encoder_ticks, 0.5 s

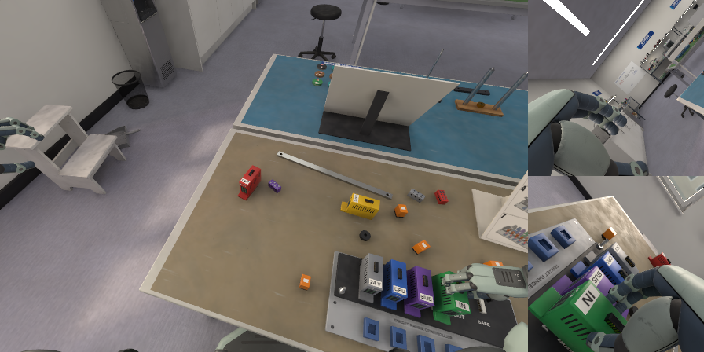R joints 141 47 -63 106 -60 -46 -116, 240 -428 926, 4 14 -99, 29 95 15, 28, tips 13 18 104, 20 59 105, 5 59 105, -9 36 47. L joints 149 115 76 118 60 -13 -94, 424 422 1182, 61 -23 -76, -71 26 -65, 40, tips 13 -13 104, 20 -65 106, 6 -66 105, -8 -34 55. Torso joints 768. Base. Head 0 53. Camera 127 0 1493, 61 0 -80, 0 -100 0
3654,2588,1332,3259,1367,1528,730,28,13,18,104,20,59,105,5,59,105,-9,36,47,3746,3359,2908,3391,2726,1904,974,40,13,-13,104,20,-65,106,6,-66,105,-8,-34,55,768,0,0,2048,2047,2646

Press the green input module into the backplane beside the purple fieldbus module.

3624,2555,1345,3285,1395,1577,706,14,15,40,98,19,47,102,4,47,101,-9,36,47,3746,3359,2907,3390,2725,1904,973,41,12,-13,104,20,-65,106,6,-66,105,-8,-34,55,768,0,0,2048,2046,2646
